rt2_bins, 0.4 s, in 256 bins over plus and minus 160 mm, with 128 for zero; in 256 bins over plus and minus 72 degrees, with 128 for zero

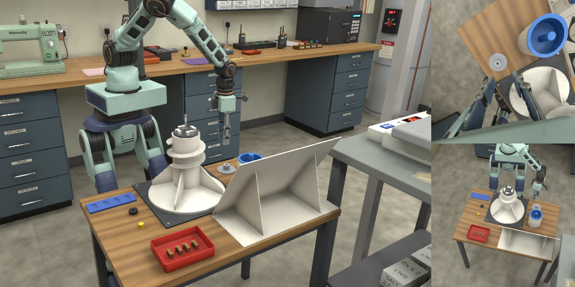R 367 260 154, 0 -1 -100, 92 -39 0, 46. Base. Camera 1421 -655 737, -71 58 -40, 63 77 1

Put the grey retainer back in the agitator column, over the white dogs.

0 122 147 68 128 128 120 170 128 128 128
